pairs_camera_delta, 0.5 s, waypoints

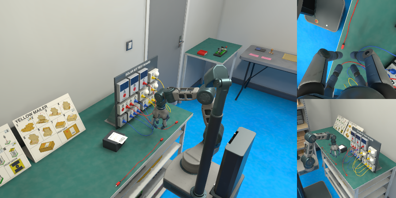R 79 177 1725, -1 77 63, -50 -55 67, 40, tips 0 -28 157, 28 0 158, 0 30 157, -30 0 158. Base. Camera 1214, 4 -84 -53

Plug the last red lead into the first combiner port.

position x=+5 y=+85 z=+41 rotation rx=-8.2 ry=+15.0 rz=+13.9 grip=+1 thumb thumb_x=+0 thumb_y=+0 thumb_z=+0 index index_x=+0 index_y=+0 index_z=+0 middle middle_x=+0 middle_y=+1 middle_z=+0 ring ring_x=+0 ring_y=+0 ring_z=+0 | base forward=+0 left=+0 turn_left=+0.0
